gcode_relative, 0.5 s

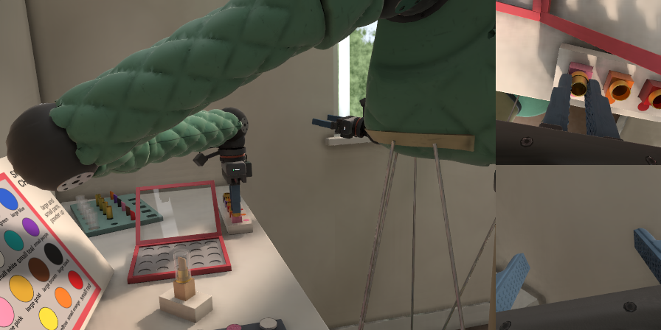R 510 -449 1004, 99 -2 17, -2 -100 1, 110. L 496 108 843, -2 2 -100, 71 -70 -3, 16. Base. Camera -110 883 1155, 57 -79 -20, -82 -58 -5

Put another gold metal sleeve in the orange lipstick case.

T1 G91 G1 X0.3 Y-0.1 Z-0.2
T2 G91 G1 X0.3 Y0.3 Z2.2 A0.0 B0.0 C0.0 S30.9
